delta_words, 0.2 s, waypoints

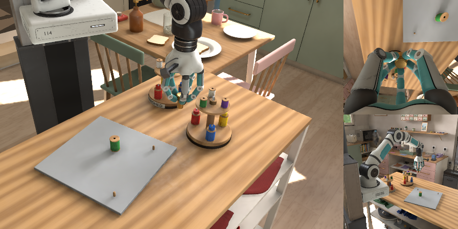R 52 525 809, 0 100 0, -9 0 100, 24, tips 0 -20 145, 20 -7 146, 12 16 146, -11 16 146, -18 -6 147. Base. Camera 754, 3 59 81, 100 -5 0

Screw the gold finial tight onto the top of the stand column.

R right 28 up 8 away 28 ccw 9 close 15t500509495i486504493m489488492r509488492l516507491 B500500500
